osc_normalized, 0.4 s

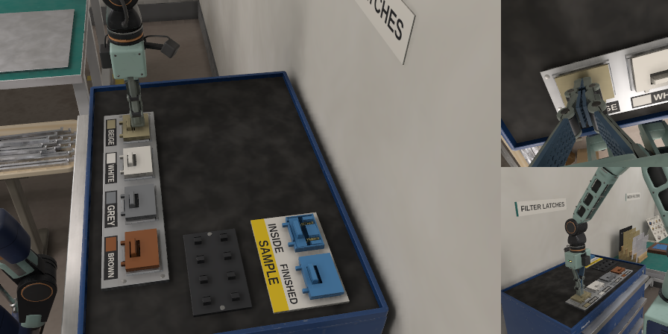R 407 81 40, -1 0 -100, 0 -100 0, 0. Camera 454 -837 716, 15 73 -67, 98 -18 2

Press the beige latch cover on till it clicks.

[-0.083, -0.002, 0.336, 0.000, 0.000, 0.000, 0.44]
